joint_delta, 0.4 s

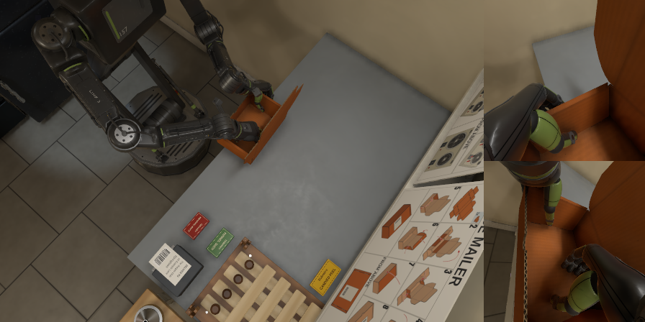R joints 68 18 -89 70 73 -44 -3, 545 12 819, -3 -5 -100, 54 84 -6, 51, tips 15 14 124, 21 80 125, 4 79 125, -13 81 122, -27 83 109. L joints 24 6 -33 91 -26 -101 118, 529 174 823, 45 -7 -89, -9 -100 3, 22, tips 16 -18 124, 22 -55 125, 4 -55 125, -13 -53 122, -28 -53 109. Torso joints 448. Base. Camera 801 -403 1982, -17 27 -95, 80 60 3

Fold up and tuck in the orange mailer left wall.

R495491489483498488498503t500500500i500502500m499502501r500500500 L500500523523528497487478t503468491i496528489m501518495r501507497l500504500
